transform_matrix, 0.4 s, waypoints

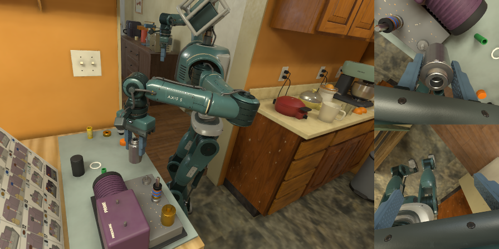R 252 -243 346, 0 0 -100, 0 -100 0, 110. L 263 524 206, 0 0 -100, 87 -49 0, 42. Base. Camera 157 1067 604, -8 -88 -47, -99 1 13
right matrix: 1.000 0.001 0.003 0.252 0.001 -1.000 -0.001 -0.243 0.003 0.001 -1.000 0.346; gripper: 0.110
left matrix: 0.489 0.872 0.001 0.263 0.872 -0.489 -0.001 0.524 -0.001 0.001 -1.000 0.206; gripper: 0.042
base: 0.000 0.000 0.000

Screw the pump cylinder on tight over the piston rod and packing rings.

left matrix: 0.373 0.928 0.004 0.180 0.928 -0.373 0.003 0.591 0.005 0.003 -1.000 0.223; gripper: 0.031
